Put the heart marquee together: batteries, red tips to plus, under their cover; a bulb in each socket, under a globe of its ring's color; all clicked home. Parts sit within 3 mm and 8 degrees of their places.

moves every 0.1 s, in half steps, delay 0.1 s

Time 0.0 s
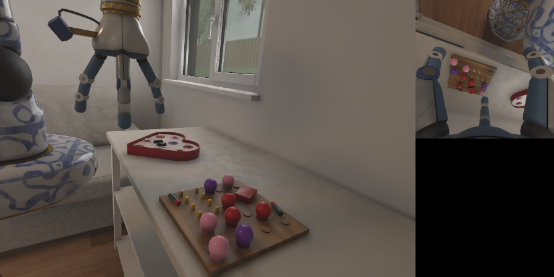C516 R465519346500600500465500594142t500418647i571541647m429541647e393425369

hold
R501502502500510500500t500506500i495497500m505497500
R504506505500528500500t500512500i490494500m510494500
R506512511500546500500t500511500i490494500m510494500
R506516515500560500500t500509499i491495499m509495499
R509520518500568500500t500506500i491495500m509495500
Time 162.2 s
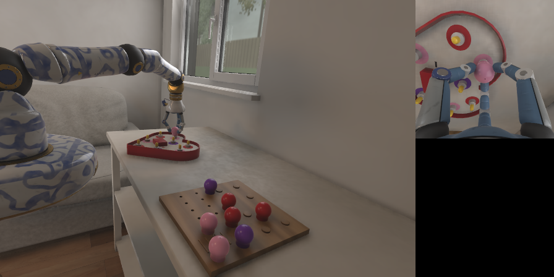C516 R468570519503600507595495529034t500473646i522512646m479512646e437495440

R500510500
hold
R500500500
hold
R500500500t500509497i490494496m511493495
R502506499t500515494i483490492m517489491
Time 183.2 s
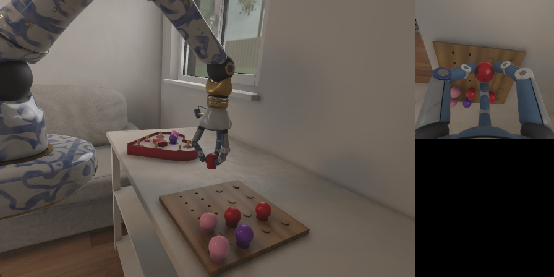C516 R508559404500600500599500512034t500474646i522512646m479512646e454450366

R451498596501496502500
R451500596
R450500597502496499500
R450500597502496499500e497506550
R448498595501496502500
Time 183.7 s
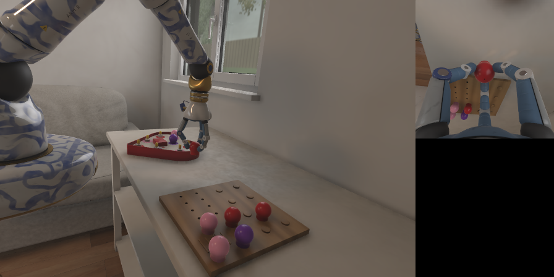C516 R495559431500600500599500516034t500474646i522512646m480512646e452449381

R451498596501496502500
R450500594500496500500
R448500595500496500500
R450498597501496502500
R451500596503496500500e494526556
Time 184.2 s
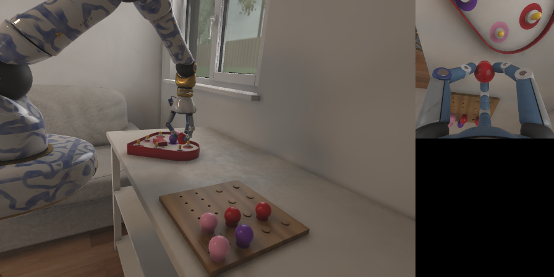C516 R481559457500600499598500519034t500474646i522512646m480512646e450453396

R451500596502496499500e491530559
R451498596502496499500
R450498597500496500500t500510496i488491494
R450500594500496500500
R450500594503496500500
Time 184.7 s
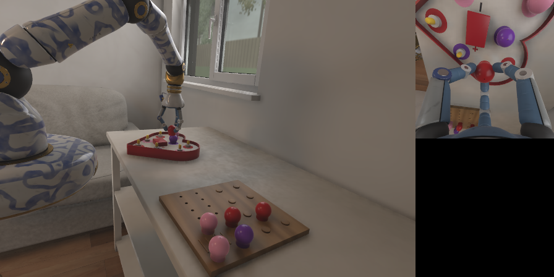C516 R468559484500600499597500523034t500474646i522512646m480512646e447462414

R451500596503496500500
R451500596
R453502594502496499500
R458508581502496499500
R466514565
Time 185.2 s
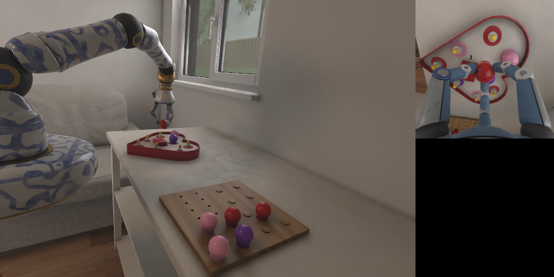C516 R454560512500600499596500527034t500474646i522512646m480512646e434481437

R479520543502498499500
R491520522
R498514507m510493495
R500508503
hold
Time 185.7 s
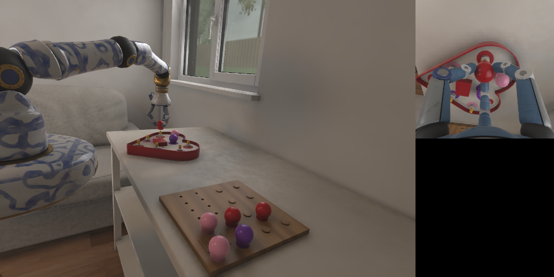C516 R449564520500600500596500528034t500474646i522512646m480512646e430490442

R502502499
hold
R500500500
hold
hold
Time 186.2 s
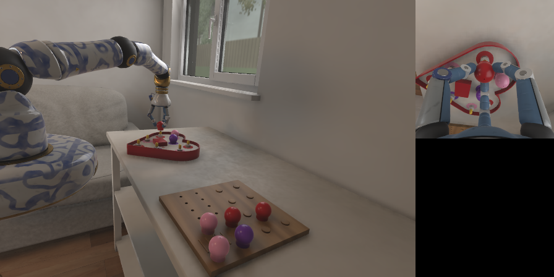C516 R450565520500600500596500528034t500474646i522512646m480511646e430490442

hold
R500514500
R501528502
R501528502
R500522500
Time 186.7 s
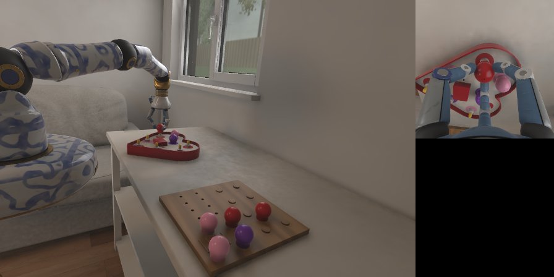C516 R450569520500600500596500528034t500474646i522512646m480511646e430492443

R500520500
R500518500
R500510500
hold
R500500500
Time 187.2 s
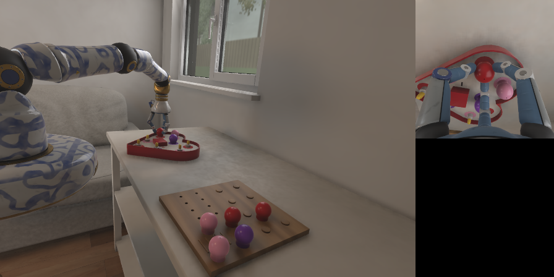C516 R450573521500600500596500528034t500474646i522512646m480511646e430494443

hold
Rt500513495i484489492m513492494
R500506500t500520491i476485486m522487488
R500512500t500523489i473483483m525485485
R499514498
R499520498
R499522498
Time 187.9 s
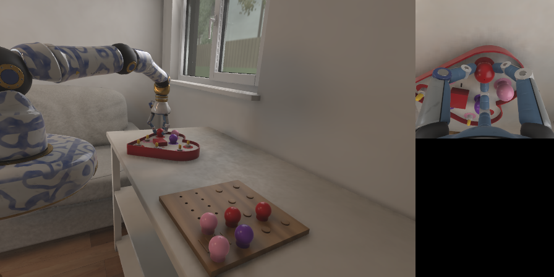C516 R450574520500600500596499528032t500475645i521512646m480511645e430495443

R499526498t500521490i472484483m526485484
hold
hold
hold
R499530498t500525488i469482479m530483480
R499534498i468481478m531483479
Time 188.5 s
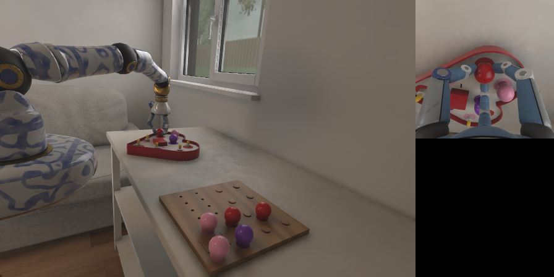C516 R450574520500600501596499528032t500475645i521512645m480511645e430495443

Rt500526487
hold
R500530497
hold
hold
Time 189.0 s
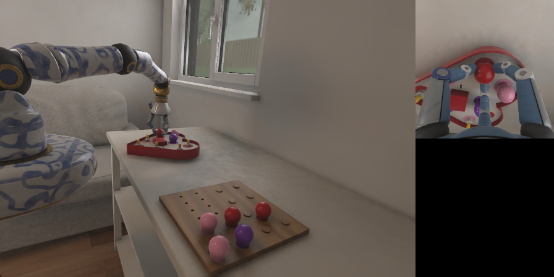C516 R450575520500600501596499528031t500475645i521512645m481511644e430495443

hold
R500514500t500521491i473484484m526486485
R500500500t500518493i476486488m522488489
R498496501t500515495i480488490m520489491
R500496500t500514495i482489491m518490491
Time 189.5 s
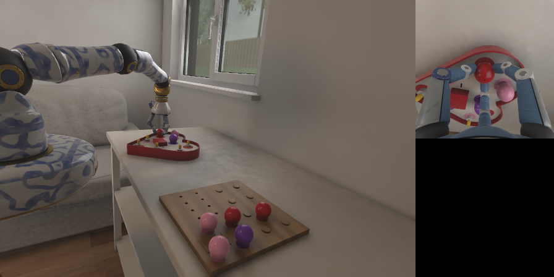C516 R450574520500600500596500528032t500475645i521512646m480511645e430495443

Rt500513495i483490492m517491492
Rt500512495i484490492m516492492
Rt500511496i485491493m515492493
Ri486491493
Rt500508497i489493495m511494495
R500500500t500503499i496498499m504498499
Rt500499500i500501500m499500500
Rt500499500i501501500m499501500
R500496500t500498500i501501500m499501500
R500480500t500498500i502501500m499501500
R502464496t500494500i506503500m494504500e510482490
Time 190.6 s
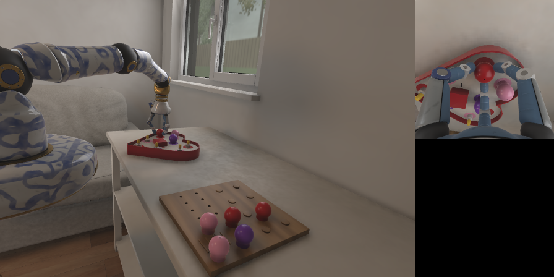C516 R450574521500600500596500528038t500472646i523514646m477512646e430494443

R508456474t500492500i508504500m491505500e527450473
R519458449i507504500m492505500
R529470421i505502500
R535486402
R536496394
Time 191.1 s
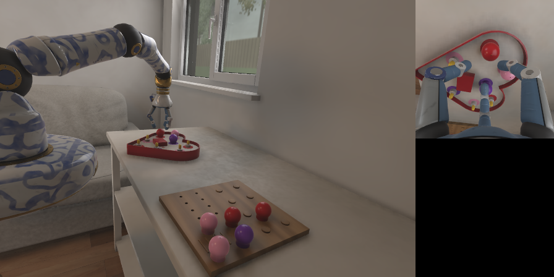C516 R454564511501600500596499528056t500464646i531518646m469518646e437479434

R536498391
R538500393
R539500394e528454427
R539500394
R539502394
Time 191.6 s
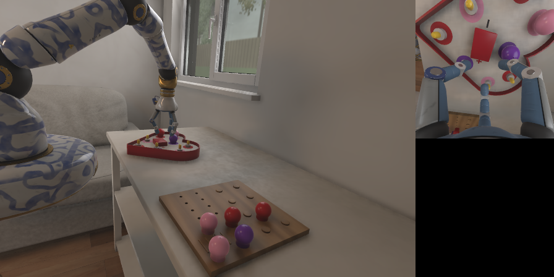C516 R465563479500600501596499528057t500463646i532518646m468518646e447458408

R537502395
R539500394
R539500394
R539500394e506476431
R539500394e505480432
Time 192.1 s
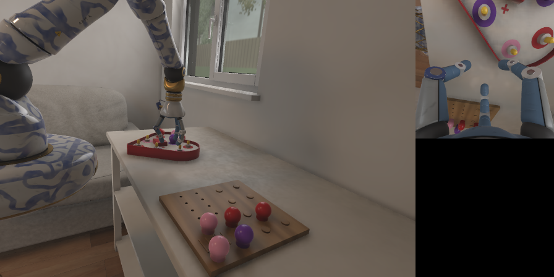C516 R474564453500600501596500528057t500463646i532518646m468518646e448450394

R539500394e500482436
R537500395e496484438
R539500394e496488438
R539500394e496490441
R539500394e496492444
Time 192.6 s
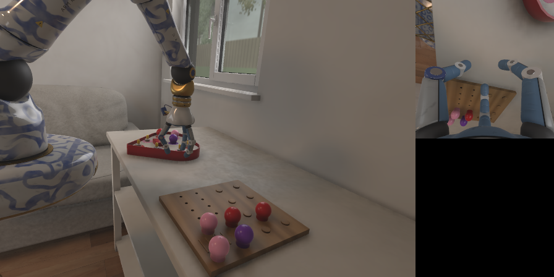C516 R484564424500600501596500528057t500463646i532518646m468518646e448445375

R539500394e496496444
R538500397499500498500e496498444
R537500395
R539500394
R539500394
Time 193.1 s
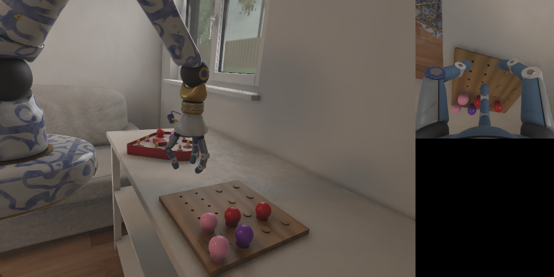C516 R494564395500600501596500528057t500463646i532518646m468518646e447444359

R540500396
R539500394
R538502397e501518447
R534508411e504522452
R525516429e507522465
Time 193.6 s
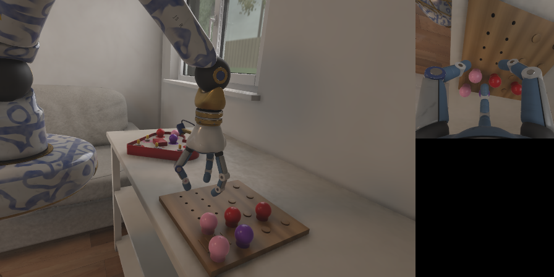C516 R504564366500600501596500528057t500463646i532518646m468518646e447448345

R515522457e510518480
R509522478e511514492
R504516492e509510498
R500510500e504504499
hold
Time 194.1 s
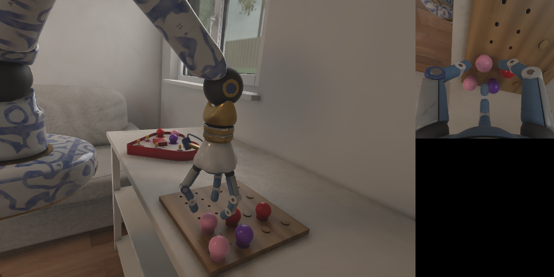C516 R508569355500600500596500528057t500463646i532518646m468518646e449452339

R500502500
hold
hold
hold
R498516501t500504500i496498500m504498500
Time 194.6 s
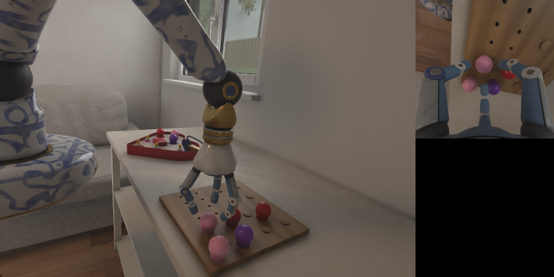C516 R508570355500600500596500528057t500463646i532518646m468518646e450453339

R497530500
R499532498i496498500m504498500
R500526500t500504500i496498500m504498500
R500518500i496498500m504498500
R500510500t500504500i496498500m504498500
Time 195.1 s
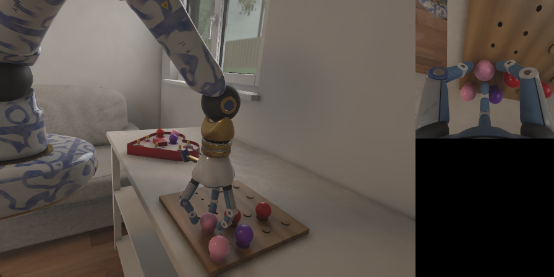C516 R508577355500600500596500528046t500469646i527515646m473515646e453456339

Rt500504500i496498500m504498500
Ri496498500m504498500
R500500500t500504500i496498500m504498500
Rt500504500i496498500m504498500
Rt500501500i497498499m503498499
Rt500505498i492495496m508495496
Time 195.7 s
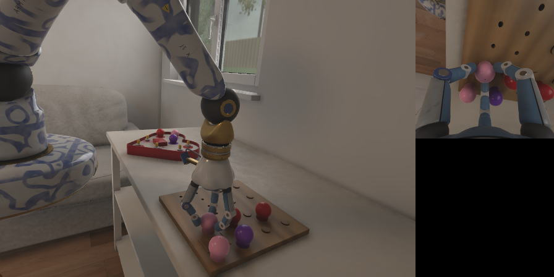C516 R508577355500600500596500528036t500474647i522513647m478513647e453456339

Rt500509496i487492494m513492494
Rt500510496i487493494
hold
R500498500
R500488500
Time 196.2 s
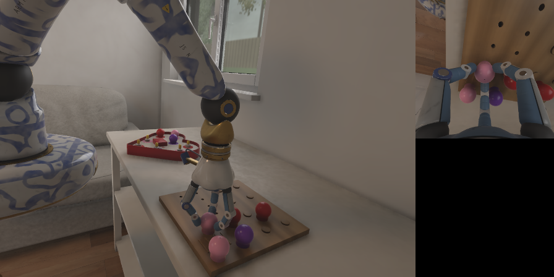C516 R508577355500600500596500528034t500474646i521512646m479512646e453456339

R500476500
R499456498500498500500
R498438504500496500500
R486430528500492500500
R475436553500490500500
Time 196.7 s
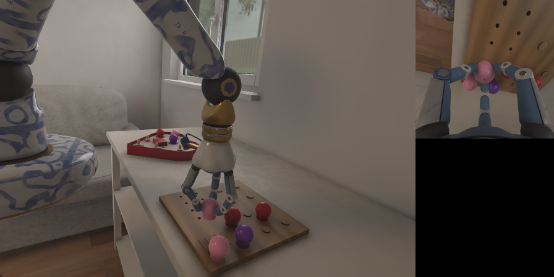C516 R507567356500600500595500530034t500474646i521512646m479512646e449452340

R461460576500488500500e474468532
R453484592498488501500e485476536
R452496597500488503500
R454498599501488502500
R451500598501488502500
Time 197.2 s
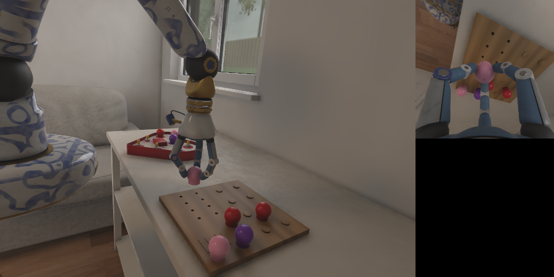C516 R497559379500600499591500541034t500474646i521512646m479512646e442443349

R451500598501490502500
R452500597501490502500
R452500597502488499500
R452500597502488499500e504500542
R452500597501488502500
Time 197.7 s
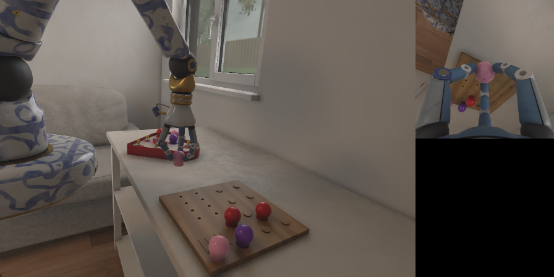C516 R484559406501600500587500550034t500474646i521512646m479512646e442440363

R452500597501488502500
R452498597501490502500
R452498597501490502500
R452500597501488502500
R452500597502488499500e510516554
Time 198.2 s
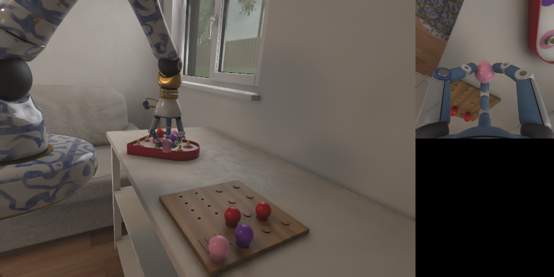C516 R470559435499600499580501560034t500474646i521512646m479512646e444443380

R452500597502488499500e509520556
R451500596501490502500e507522560
R452498597501490502500e504524562
R452498597502488499500e502526563
R452500597502488499500
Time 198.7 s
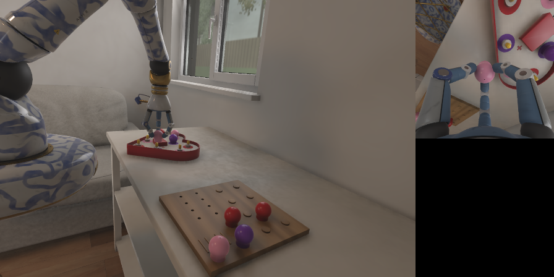C516 R457559462500600499573500568034t500474646i521512646m479512646e446449397

R452500597503488500500
R452498597503488500500
R452498597500488500500
R453502594500490500500
R459508585503490500500i489492495
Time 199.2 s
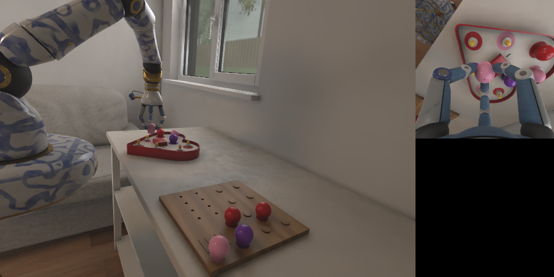C516 R444559488500600499566501575034t500474646i521512646m479512646e442460417

R467514567503490500500e488542548
R481518541e495534531
R490520520502496499500
R498514507
R498510501
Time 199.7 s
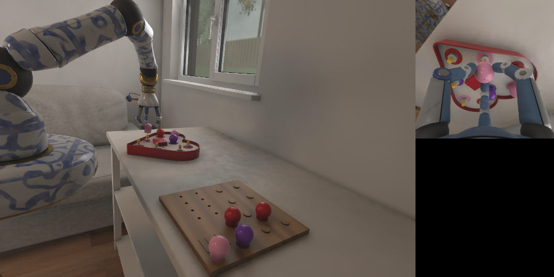C516 R439564499500600499561501579034t500474646i522512646m479512646e440467425

hold
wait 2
R500500500
Rt500510496i488494495m511492495
hold
hold
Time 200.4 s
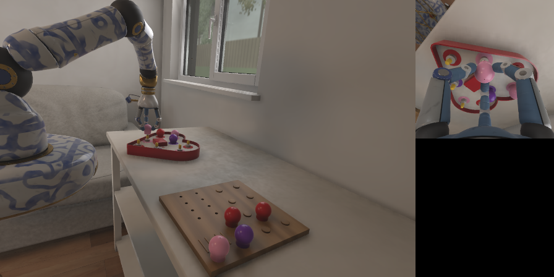C516 R439565499500600500561500579034t500474646i521512646m479512646e440468425

R502514499
R500528497
R499530498
R499524498
R500520500
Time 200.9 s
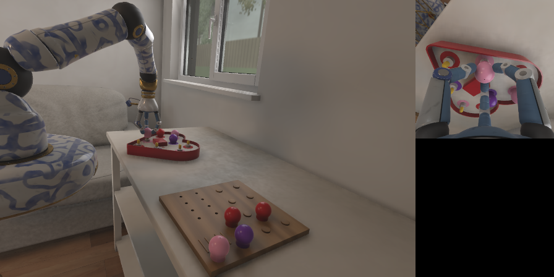C516 R439569499500600500561500579034t500474646i521512646m479512646e440470426

R501518502
hold
hold
R500500497
hold
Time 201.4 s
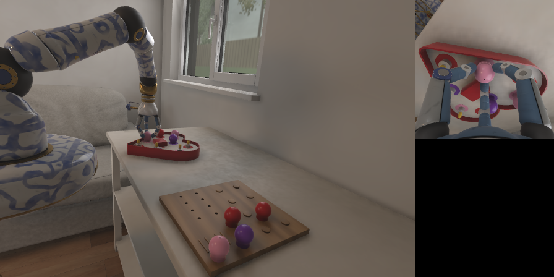C516 R439573499500600500561500579034t500474646i521512646m479512646e441471427

R500500500
Rt500513495i485491493m515490493
R500506500t500522489i475485485m526485484
R500512500t500527486i469481479m532481478
R499518498
R499526498t500526486
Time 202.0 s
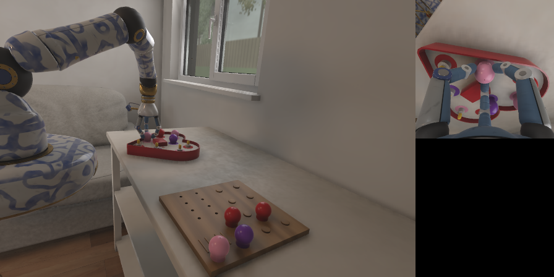C516 R439574499500600500561500579032t500475645i520512645m479512645e441472428

R500530497t500525487i469482478m532481478
R500532497
R500532497
hold
hold
R502514499t500520491i474485485m526484485
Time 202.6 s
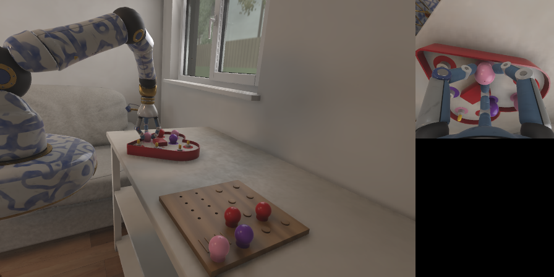C516 R439575499500600501562499579032t500476644i520512644m480513644e441472428

R500498500t500517494i478487489m522486489
R500496500t500514495i480489491m519488491
R500496500t500513496i482490492m518489492
Rt500512495i484491492m516490492
Rt500511496i485491493m515491493
Ri485492493m514492493
